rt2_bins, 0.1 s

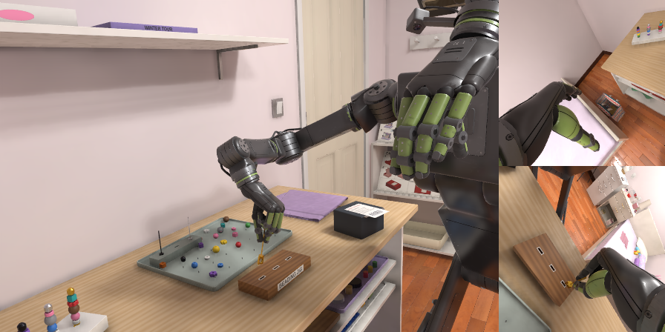R 451 -242 127, 25 2 -97, -60 79 -14, 0, tips 16 36 125, 17 50 125, 6 43 70, -10 40 63, -21 40 57. L 509 228 403, 0 0 -100, -100 0 0, 96, tips 15 12 123, 21 -106 124, 4 -106 125, -13 -107 122, -28 -104 102. Base. Camera 934 502 511, -51 -83 -22, -84 53 -7

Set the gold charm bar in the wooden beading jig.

0 127 128 127 127 128 134 255 128 128 128 128 128 128 128 128 128 128 128 128 128 128 128 128 128 128 128 128 128 0 128 128 128 128 128 128 128 128 128 128 128 128 128 128 128 128 128 128
